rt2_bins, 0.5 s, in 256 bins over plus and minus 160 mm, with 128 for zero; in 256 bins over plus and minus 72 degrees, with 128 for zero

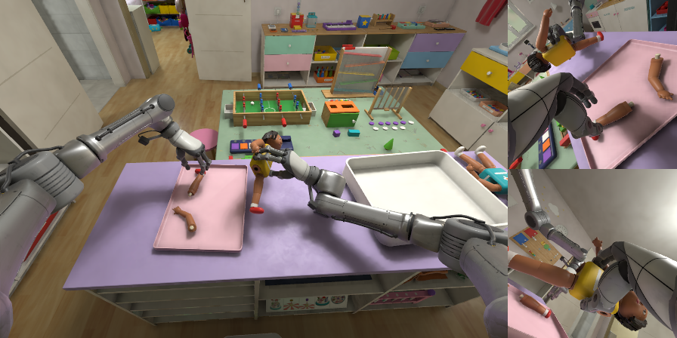R 636 -58 891, 39 87 -31, 2 33 95, 66, tips 12 8 134, 25 90 135, 7 90 135, -11 47 61. L 699 183 820, -2 1 -100, 26 96 0, 42, tips 14 -21 135, 25 -79 136, 7 -80 136, -11 -44 71. Base. Head -3 46. Camera 137 -4 1390, 69 -4 -72, -5 -100 0

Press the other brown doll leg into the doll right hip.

0 128 128 128 128 128 128 129 128 128 128 128 128 128 128 128 128 128 128 128 117 128 92 127 127 127 153 128 126 128 128 129 128 128 129 128 128 128 128 128 128 128 128 128
